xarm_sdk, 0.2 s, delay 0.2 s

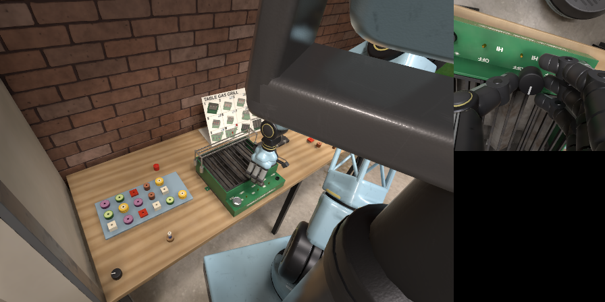R 533 -105 161, -2 3 -100, -56 83 4, 31, tips 0 -26 176, 30 20 177, 0 28 179, -30 19 177. Base. Camera -72 294 947, 69 -26 -68, -27 -96 9
arm.set_servo_cartesian([532.9, -105.0, 161.0, 177.7, -0.1, -146.0])
arm.set_gripper_position(172)
arm.move_thumb(0.0, -25.7, 175.6)
arm.move_index(30.3, 19.9, 176.6)
arm.move_middle(0.0, 28.3, 179.0)
arm.move_ring(-30.3, 18.8, 176.6)
base.move(0.0, 0.0, 0.0)

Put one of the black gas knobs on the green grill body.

arm.set_servo_cartesian([507.8, -51.4, 111.3, 177.1, -0.3, -144.7])
arm.set_gripper_position(86)
arm.move_thumb(0.0, -17.9, 173.6)
arm.move_index(30.3, 19.1, 176.6)
arm.move_middle(0.0, 15.2, 175.0)
arm.move_ring(-30.3, 18.3, 176.7)
base.move(-0.1, 0.0, 0.0)
